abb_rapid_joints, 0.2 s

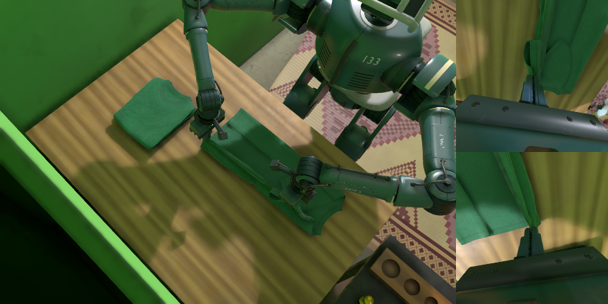R joints 96 45 -115 102 -94 67 -32, 469 -216 61, 8 -1 -100, 100 -1 8, 2. L joints 101 36 -106 101 96 -79 -29, 463 138 144, 2 0 -100, -100 6 -2, 2. Torso joints 362. Base. Camera 888 238 1304, -31 -27 -91, -69 72 3
T_ROB_R: MoveAbsJ [96.2,45.3,-114.5,102.3,-94.0,67.3,-32.1], vmax, fine, tool0;
T_ROB_R: g_MoveTo 2.4;
T_ROB_L: MoveAbsJ [101.3,35.6,-105.6,101.1,96.2,-78.9,-29.4], vmax, fine, tool0;
T_ROB_L: g_MoveTo 1.8;
Set_torso [362.5];
Set_base [0.0,0.0,0.0];

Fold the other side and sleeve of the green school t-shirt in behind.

T_ROB_R: MoveAbsJ [95.9,44.2,-113.9,99.5,-91.3,68.5,-34.6], vmax, fine, tool0;
T_ROB_R: g_MoveTo 0.0;
T_ROB_L: MoveAbsJ [100.1,33.0,-104.9,94.3,97.6,-80.1,-32.6], vmax, fine, tool0;
T_ROB_L: g_MoveTo 0.4;
